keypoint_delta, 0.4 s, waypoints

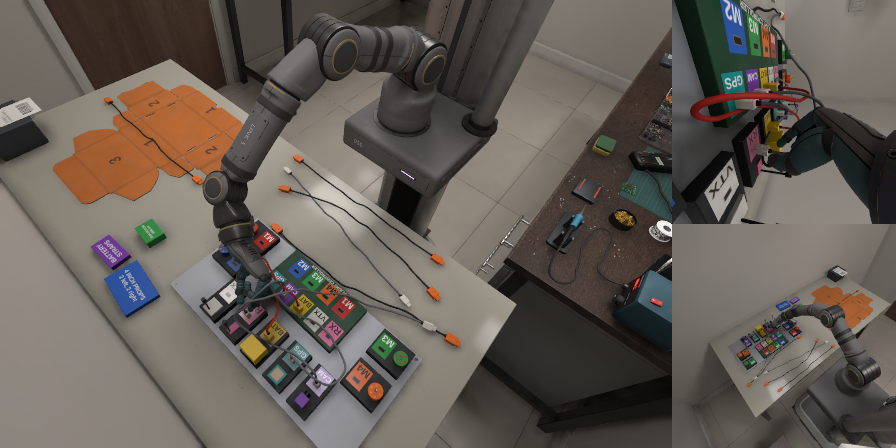R -136 636 261, -26 72 -64, 82 -18 -54, 6, tips 13 26 104, 13 53 105, 6 37 62. Base. Camera 696, 4 82 58, 100 -5 0

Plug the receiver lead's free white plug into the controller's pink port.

R549414555520525526515520521t500500500i500500500m500500499
